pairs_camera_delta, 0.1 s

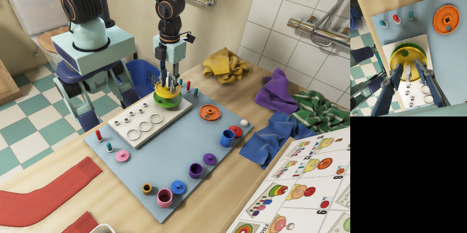R -25 -121 810, -5 67 74, 72 53 -44, 40. Base. Camera 634, 4 -68 -74

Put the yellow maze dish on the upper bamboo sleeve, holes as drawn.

position x=+0 y=-1 z=-1 rotation rx=+0.1 ry=+0.0 rz=+0.1 grip=-1 | base forward=+0 left=+0 turn_left=+0.0
